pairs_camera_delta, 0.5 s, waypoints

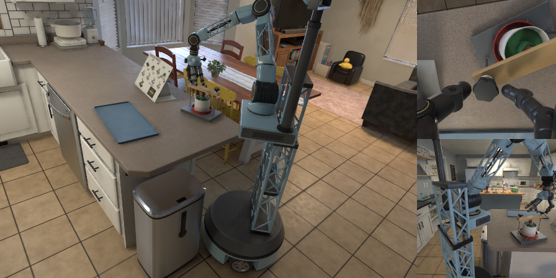R -118 -426 1969, -11 84 53, 49 51 -71, 46, tips 0 -36 176, 30 115 165, 0 34 178, -30 124 157. Base. Camera 923, 10 -85 -52

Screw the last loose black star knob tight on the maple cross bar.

position x=-1 y=-1 z=+1 rotation rx=-0.1 ry=+0.2 rz=+0.2 grip=-8 thumb thumb_x=+0 thumb_y=+6 thumb_z=+0 index index_x=+0 index_y=+10 index_z=-8 middle middle_x=+0 middle_y=-5 middle_z=+0 ring ring_x=+0 ring_y=+0 ring_z=+0 | base forward=+0 left=+0 turn_left=+0.0
